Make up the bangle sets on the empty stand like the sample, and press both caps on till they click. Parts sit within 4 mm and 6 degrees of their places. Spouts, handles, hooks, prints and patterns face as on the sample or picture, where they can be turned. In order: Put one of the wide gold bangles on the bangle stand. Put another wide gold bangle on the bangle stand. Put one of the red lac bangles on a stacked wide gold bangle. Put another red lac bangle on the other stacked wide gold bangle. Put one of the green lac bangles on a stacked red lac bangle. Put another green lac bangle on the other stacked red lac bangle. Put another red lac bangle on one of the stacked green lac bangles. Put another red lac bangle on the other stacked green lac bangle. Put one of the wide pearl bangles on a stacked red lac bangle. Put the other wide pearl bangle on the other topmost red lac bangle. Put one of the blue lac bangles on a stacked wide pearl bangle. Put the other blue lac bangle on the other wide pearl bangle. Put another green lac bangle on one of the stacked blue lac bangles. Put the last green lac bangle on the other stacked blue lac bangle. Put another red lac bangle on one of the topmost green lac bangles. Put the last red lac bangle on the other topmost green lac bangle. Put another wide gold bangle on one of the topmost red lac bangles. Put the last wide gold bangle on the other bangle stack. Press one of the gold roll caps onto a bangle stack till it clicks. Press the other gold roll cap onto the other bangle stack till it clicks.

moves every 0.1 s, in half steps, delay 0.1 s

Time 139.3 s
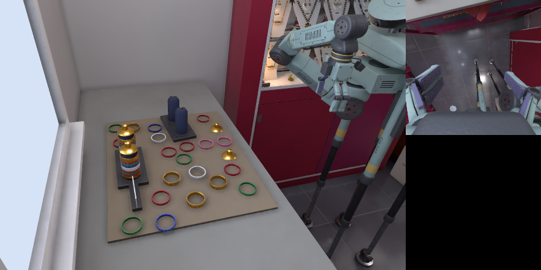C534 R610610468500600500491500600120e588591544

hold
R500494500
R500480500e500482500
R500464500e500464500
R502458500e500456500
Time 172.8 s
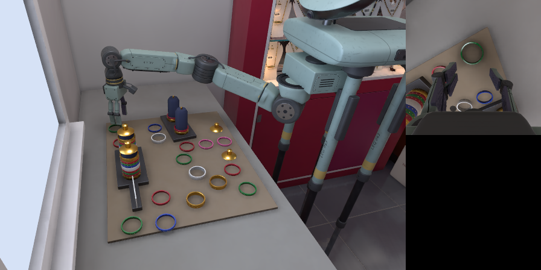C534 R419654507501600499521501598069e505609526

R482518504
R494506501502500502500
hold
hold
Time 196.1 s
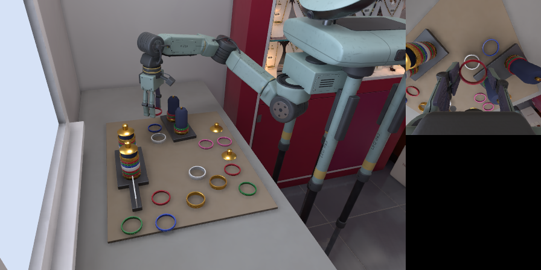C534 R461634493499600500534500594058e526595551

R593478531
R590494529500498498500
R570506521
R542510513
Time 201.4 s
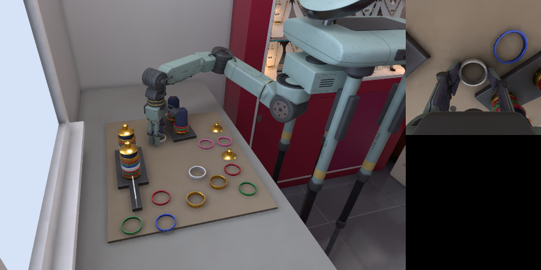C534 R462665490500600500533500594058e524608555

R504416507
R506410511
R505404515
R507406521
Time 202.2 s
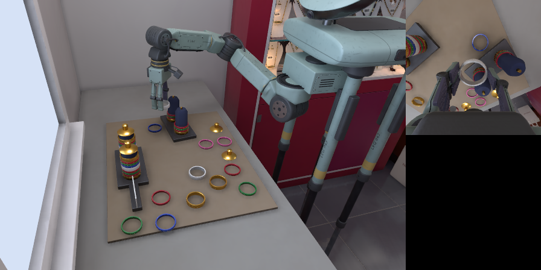C534 R466631502500600500533500594058e532594557

R534496589
R532500589
R525506566
R515510540
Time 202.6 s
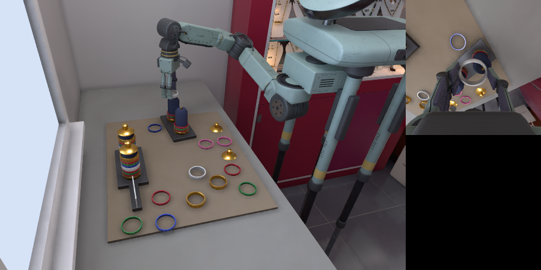C534 R473629521500600499533501594058e545596567

R506510519
hold
hold
hold
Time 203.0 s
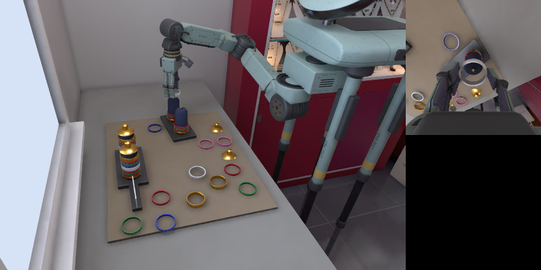C534 R474631525500600500533500594058e548597570

R500514500e504498501
R500528500
R500538500
R498546500
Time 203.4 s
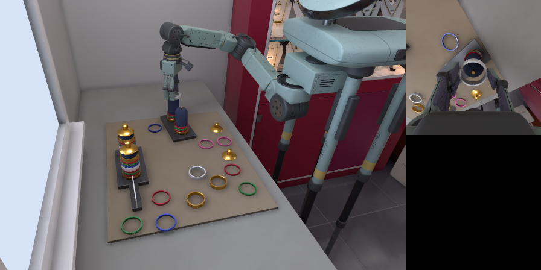C534 R474635525500600500533500594058e549597570

R500566500
R500582500
R500562500
R500526500500500500511
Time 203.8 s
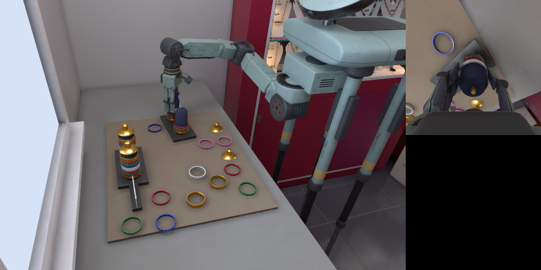C534 R474648525500600500533500594058e549604573

R500508500
R500502500
hold
hold
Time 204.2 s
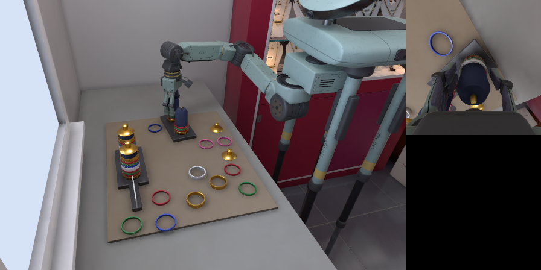C534 R474652525500600500533500594069e549606573

hold
R500468500
R500434500
R501406496
R505404487
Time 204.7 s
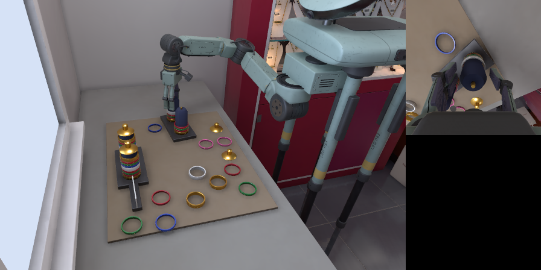C534 R474643525500600500533500594069e549603572

R514428454
R524462421
R528486402e480472476
R529496399
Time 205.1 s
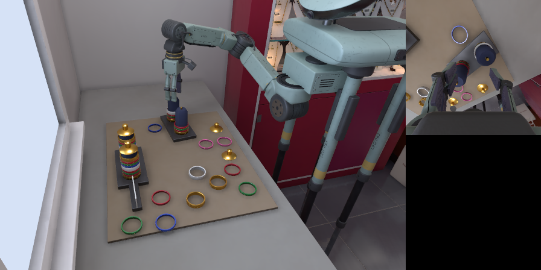C534 R478629513500600500533500594069e546595567

R533500397
R532502395
R531506397
R531514397e455496461
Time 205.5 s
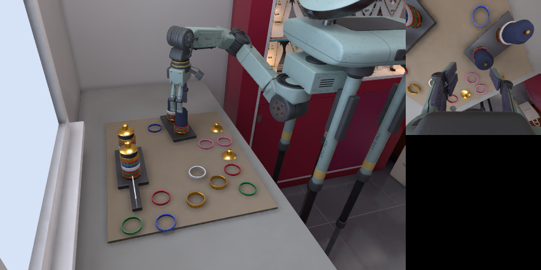C534 R485629490500600501533499594069e540589561

R530532405e445518465
R527548408
R526554412
R526556414e441536456
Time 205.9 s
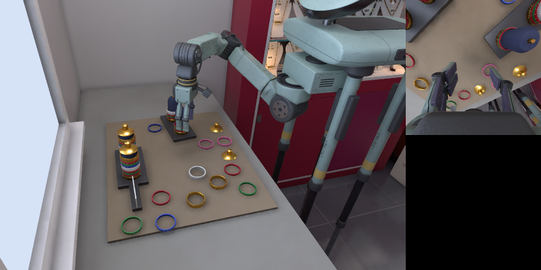C534 R491637469500600501533499594069e529590552

R528558412e438542450
R526560412
R526560412
R525558417
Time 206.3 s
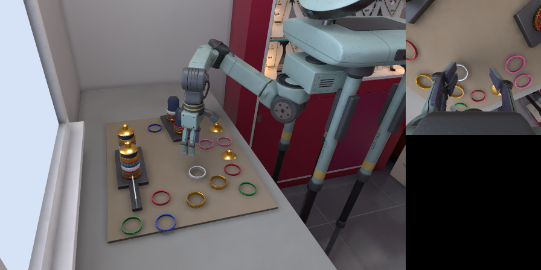C534 R498650450500600501533499594069e517596540

R518546443
R511534467
R503516487
hold
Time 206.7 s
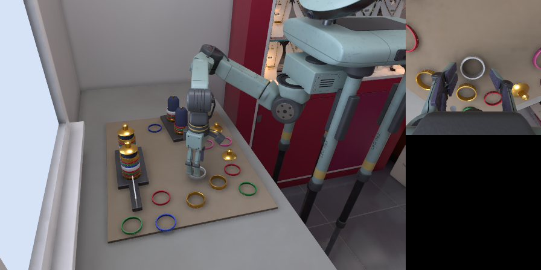C534 R501659439500600501533499594069e510598529

hold
R500500502
R500504502
R500518500
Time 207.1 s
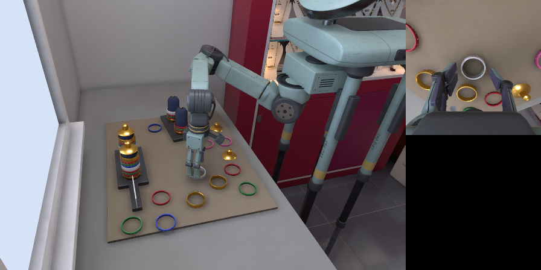C534 R501659439500600500533500594069e510599529

R498532500
R500528500
R500516502500500500479
R500508500
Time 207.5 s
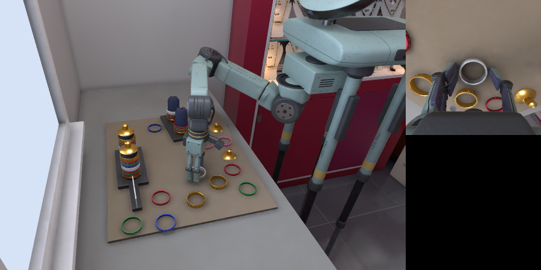C534 R501664439500600500533500594069e509601529

R500504500
hold
hold
hold
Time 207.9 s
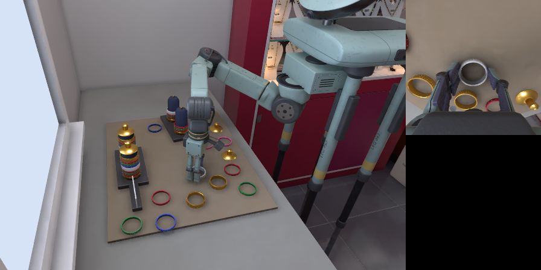C534 R501665439500600500533500594058e509601529

hold
R499472506
R495444515
R489434541
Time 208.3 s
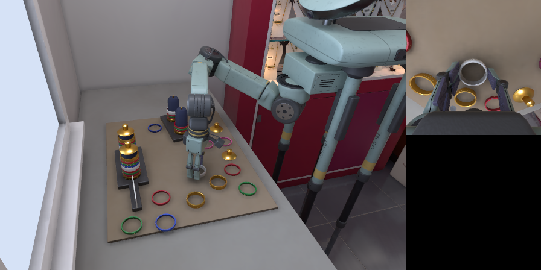C534 R501661440500600500533500594058e510600530

R482440567
R477442581
R478444585
R477448583
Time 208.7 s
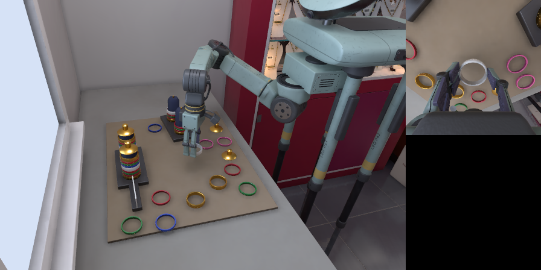C534 R497648455500600499533501594058e517597541

R477448583
R477448583
R477448583
R478456585
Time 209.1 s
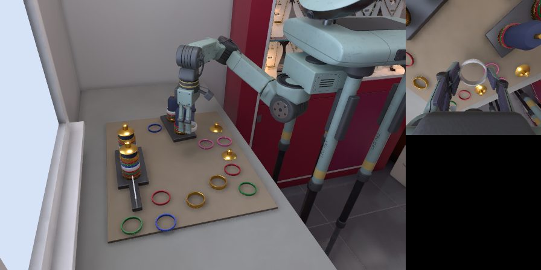C534 R492636473500600499533500594058e526596552

R475464590e543500540
R473478594
R475492591e547498535
R480506570e545486527
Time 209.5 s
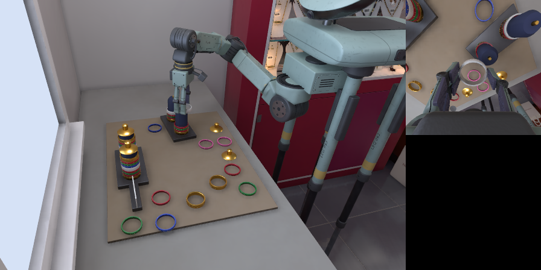C534 R486629493500600500533500594058e535597561

R489512541e530490516
R496508517
hold
R500500500
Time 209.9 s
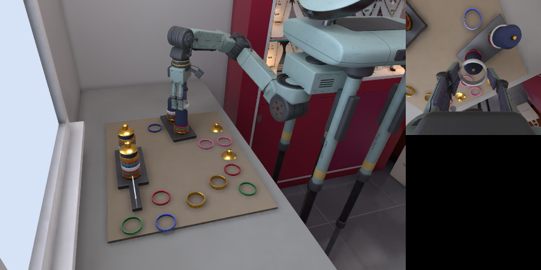C534 R484631501500600500533500594058e542596565

hold
R500504500
R500514500
R500528500
R498538500
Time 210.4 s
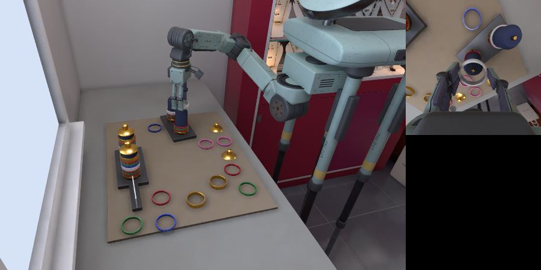C534 R484632501500600500533500594058e542596565

R498546500
R500566500
R500580500
R500562500
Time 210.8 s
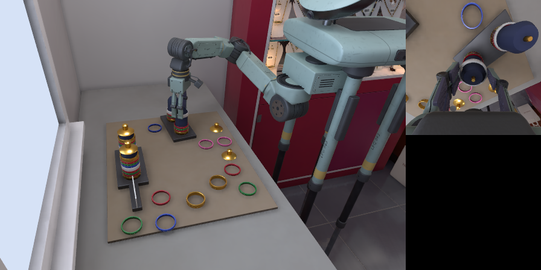C534 R484643501500600500533500594058e542602567

R500528500500500502511
hold
R500502500
hold
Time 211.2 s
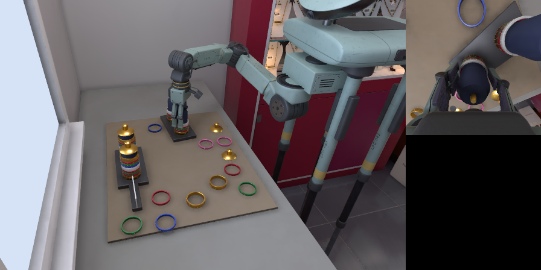C534 R484652501500600500533500594064e541606569

R500500500
hold
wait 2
R500468500
R500436500
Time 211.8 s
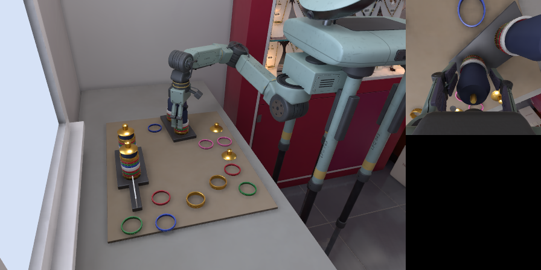C534 R484652501500600500533500594069e542606569

R495414503
R479414507
R446442516
R417476524e465490471
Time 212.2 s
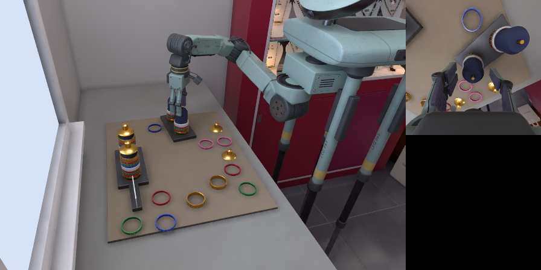C534 R482635502499600500533500594069e541598566

R403500532e458500468
R404514531500500500500e456508469
R427548524
R452582515
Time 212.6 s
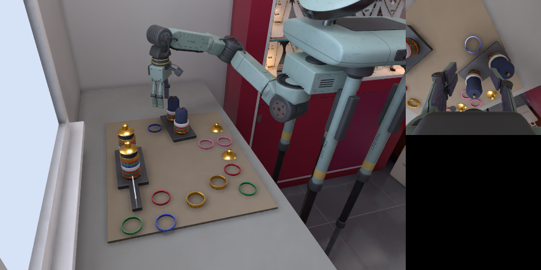C534 R463633507501600500533500594069e532598559

R473600508
R483600506
R491578504
R494548501
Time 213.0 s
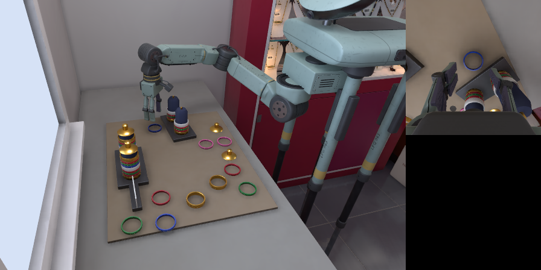C534 R456652510501600500533500594069e529608560

R498522500
hold
hold
hold
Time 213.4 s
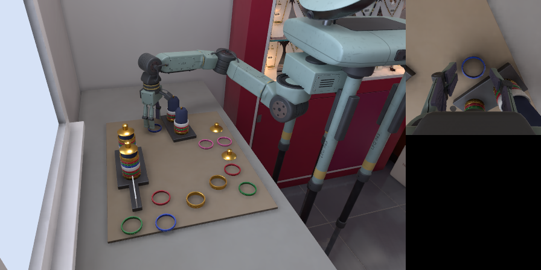C534 R455659510500600500533500594069e529611561

R500520500
R502538500
R502532500
R500516502500500500480
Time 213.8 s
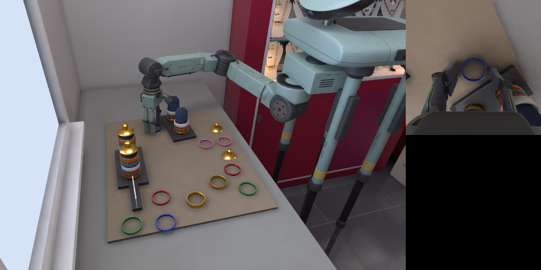C534 R455664510500600500533500594069e529613561

R500508502
R500506500
hold
hold
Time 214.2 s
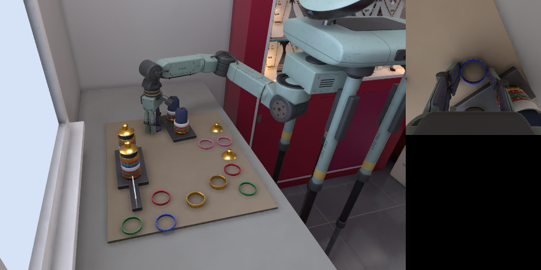C534 R455666510500600500533500594059e529614562

R500474500
R502442500
R505416503
R508406507
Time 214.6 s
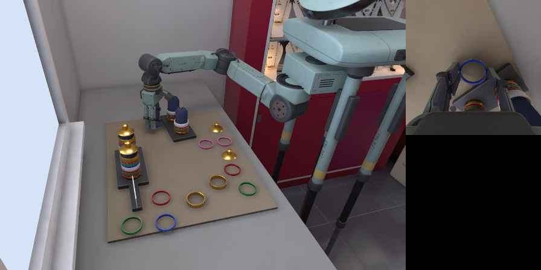C534 R455660510500600500533500594058e529611561

R510402508
R515406511
R527418521
R544434533
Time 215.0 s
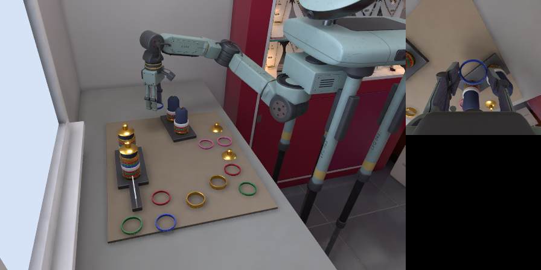C534 R458637512500600500533500594058e531601559

R562460548
R569488554
R554506541
R535512527
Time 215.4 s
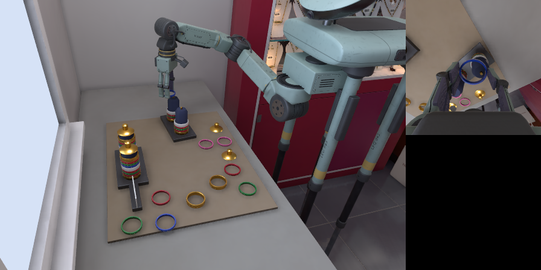C534 R471630523499600500533500594058e542598567

R515510511
hold
hold
R500500500
R500502500
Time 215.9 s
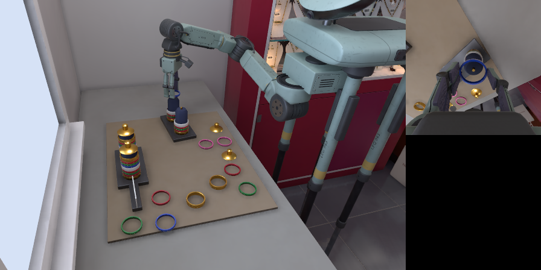C534 R474631525500600500533500594058e547599570

R500514500
R500530500
R500538500e514500507
R500544500e517488504
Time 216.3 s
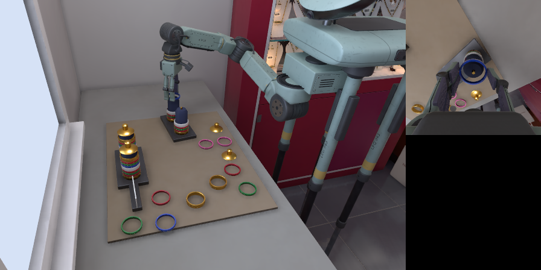C534 R474636525500600500533500594058e547601570

R500552500e512502508
R500558502e506520511
R500544502
R500522500500500500511
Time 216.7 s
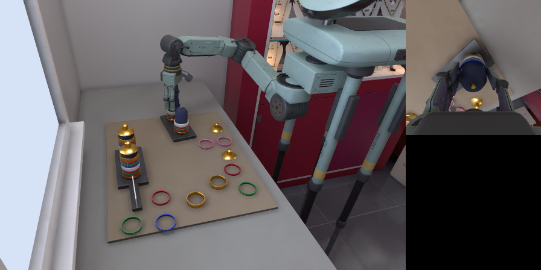C534 R474647525500600500533500594058e549602572

hold
hold
hold
R500500500
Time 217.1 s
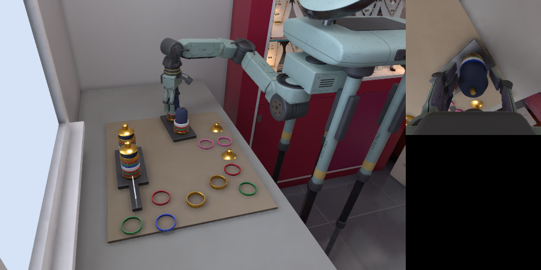C534 R474649525500600500533500594069e549603573

hold
hold
R500468500
R500434498
R501410494
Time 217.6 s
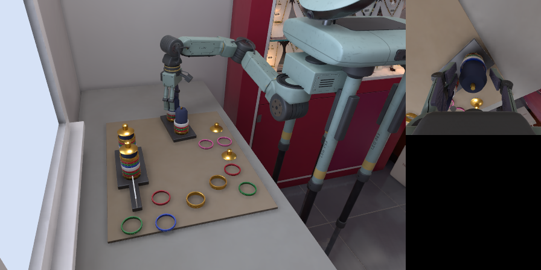C534 R474644525500600500533500594069e549602572

R501408485
R501434451
R502468414
R502492395
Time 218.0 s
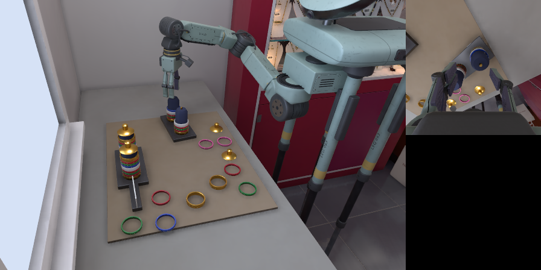C534 R475628517500600500533500594069e547593567

R503500393e461478461
R504500395e460476456
R503500393
R503502393
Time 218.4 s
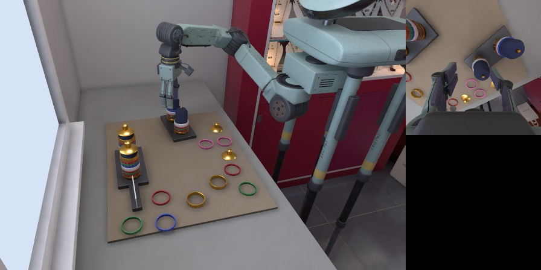C534 R475627494500600501533499594069e538588558

R504506395e440512450
R504512395e437520448
R502520395
R501524393
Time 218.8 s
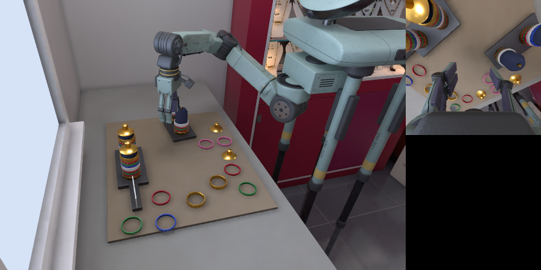C534 R476629471500600501533499594069e525589546

R502522397
R502522397e454516430
R504524395e449530425
R502524397e459522423
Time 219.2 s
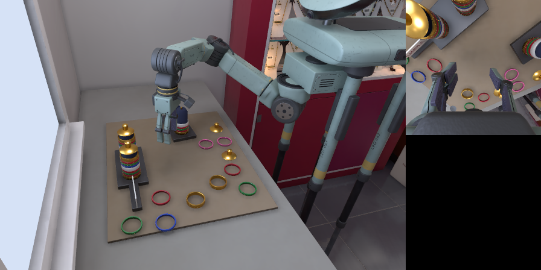C534 R477634447501600501533499594069e514590530

R504522397e467512417
R504522395
R502522397
R502522397
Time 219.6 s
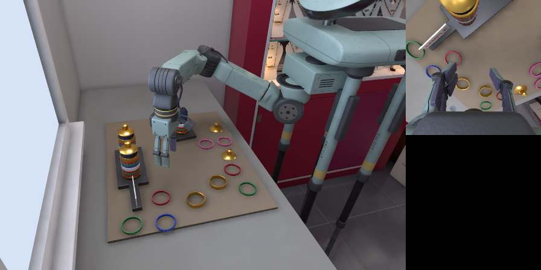C534 R478639425501600501533499594069e506594511

R502526397
R501536402
R502546405
R501554412
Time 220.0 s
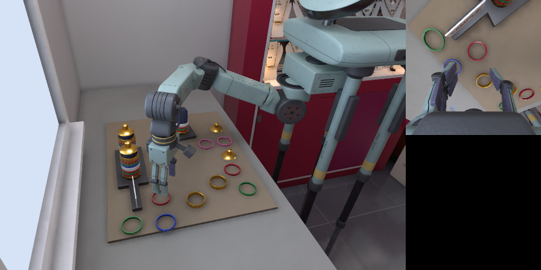C534 R479645405501600501533499594069e504597490

R500562418
R500552443
R499536469
R499518488
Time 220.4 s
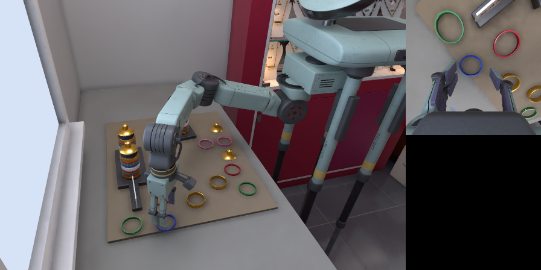C534 R479658387501600501533499594069e504604474

hold
hold
hold
hold
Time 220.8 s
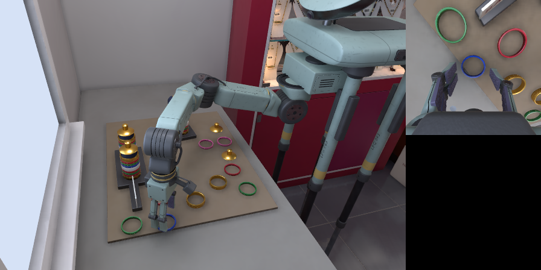C534 R479659386500600500533500594069e504605473

hold
R498520500
R497536503
R497534503
R500516500500500500479
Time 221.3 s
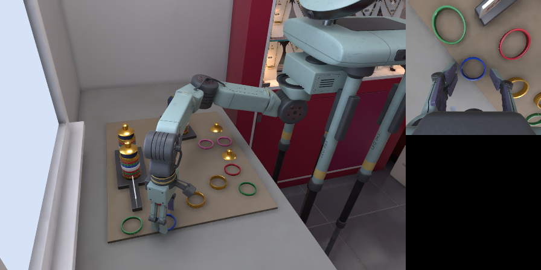C534 R479662387500600500533500594069e503607473

R502506500
R500504500
R500504500
hold
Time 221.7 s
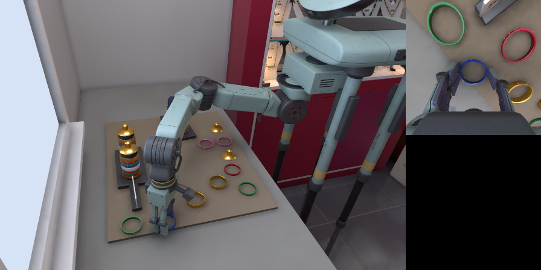C534 R479666387500600500533500594059e503608474

hold
R500472510
R502444526
R503440561498498500500
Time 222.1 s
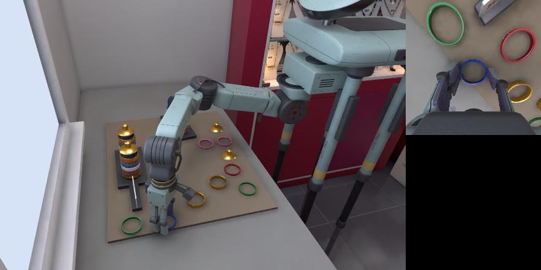C534 R479664387500600501533499594057e503607474

R504456593
R505466607
R506468609502498498500
R507468609
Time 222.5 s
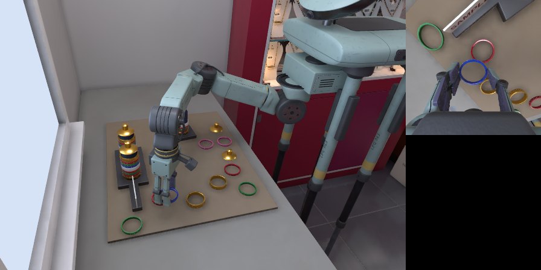C534 R479654402499600499532501595057e502601493

R506468611
R506468611502498500500
R506468609
R506468609502498498500e537484592
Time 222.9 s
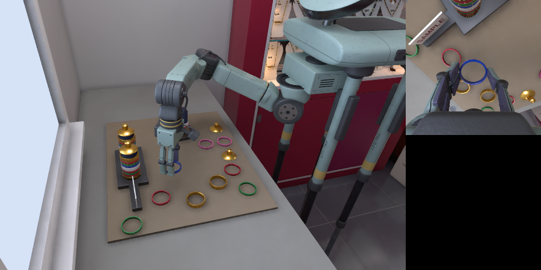C534 R481647426499600499531501595057e506597515

R506468609502498498500
R506468609
R506468611502498500500
R506468611
